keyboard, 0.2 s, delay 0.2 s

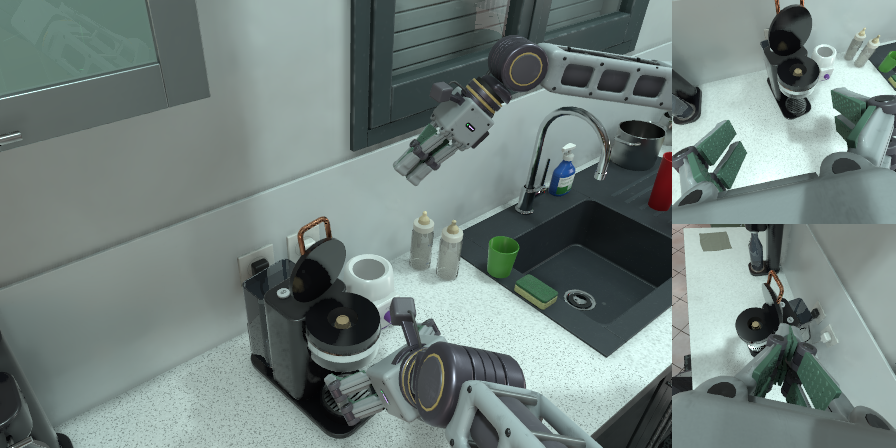R 119 464 799, -67 73 -12, -10 6 99, 0. L 47 558 463, -28 68 68, 83 -17 52, 112. Camera 1804, -1 58 81, 100 1 0

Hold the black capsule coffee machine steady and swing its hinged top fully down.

R> a16 f10 w2 q2 j5 L> a10 f33 w20 i5 e6 j3
